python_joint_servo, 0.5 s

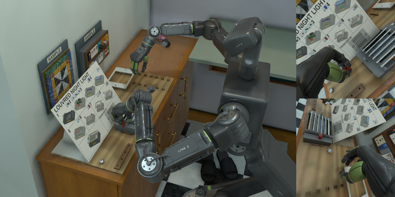R joints 97 58 -100 80 119 -58 -44, 549 -298 143, 0 0 -100, 54 84 0, 23, tips 15 28 125, 24 66 125, 6 66 126, -10 40 66, -21 39 59. L joints 61 34 -58 113 43 -86 48, 503 87 121, 2 -2 -100, -96 27 -3, 5, tips 16 -36 124, 24 -56 126, 5 -56 125, -10 -43 56, -22 -42 51. Torso joints 356. Base. Camera 60 1225 1181, 22 -76 -61, -96 -29 2
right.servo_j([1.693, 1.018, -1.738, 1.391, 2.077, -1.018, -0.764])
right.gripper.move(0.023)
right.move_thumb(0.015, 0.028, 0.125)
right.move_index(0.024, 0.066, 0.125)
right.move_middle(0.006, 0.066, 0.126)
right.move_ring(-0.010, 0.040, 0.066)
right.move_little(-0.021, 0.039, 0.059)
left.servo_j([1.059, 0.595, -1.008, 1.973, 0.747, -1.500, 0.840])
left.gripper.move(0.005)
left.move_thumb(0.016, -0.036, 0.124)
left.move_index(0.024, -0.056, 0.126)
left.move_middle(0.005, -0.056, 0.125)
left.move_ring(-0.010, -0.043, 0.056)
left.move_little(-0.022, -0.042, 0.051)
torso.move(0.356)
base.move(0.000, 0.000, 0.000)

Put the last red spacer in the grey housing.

right.servo_j([1.694, 1.018, -1.738, 1.393, 2.076, -1.017, -0.761])
right.move_index(0.024, 0.067, 0.125)
right.move_ring(-0.010, 0.040, 0.065)
right.move_little(-0.021, 0.040, 0.059)
left.servo_j([1.084, 0.351, -1.091, 1.903, 0.532, -1.709, 1.129])
left.gripper.move(0.000)
left.move_thumb(0.017, -0.047, 0.121)
left.move_index(0.022, -0.047, 0.123)
left.move_middle(0.006, -0.051, 0.123)
left.move_little(-0.021, -0.042, 0.051)
